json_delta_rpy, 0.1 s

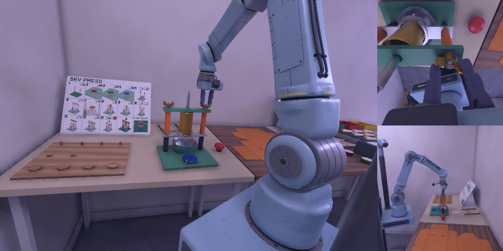R 479 -104 233, 0 0 -100, -15 -99 0, 28. Base. Camera -34 405 351, 72 -62 -30, -62 -77 10

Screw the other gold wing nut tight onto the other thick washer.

{"arm": {"position": {"x": -0.7, "y": -0.1, "z": 1.0}, "rotation": {"roll": 0.0, "pitch": 0.0, "yaw": 2.1}, "grip": 0.49}}
